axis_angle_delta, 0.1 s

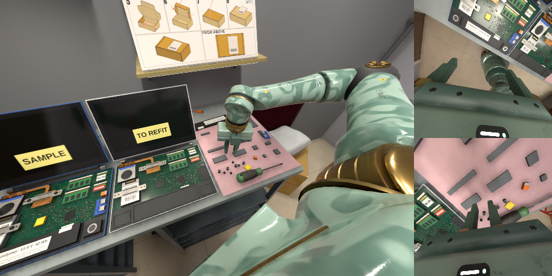R 367 -316 66, 1 1 -100, -61 -79 -1, 22. L 401 283 272, 0 0 -100, 0 -100 0, 110. Base. Head -36 46. Camera 150 -48 478, 56 -41 -72, -59 -81 0

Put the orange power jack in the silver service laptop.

right position: -3.3 -5.0 -0.1; rotation: -0.05 0.04 -1.00 9.1
left position: 0.0 0.0 0.0; rotation: 0.85 -0.53 0.01 0.1
base: 0.0 0.0 0.0
head: 0.1 0.0
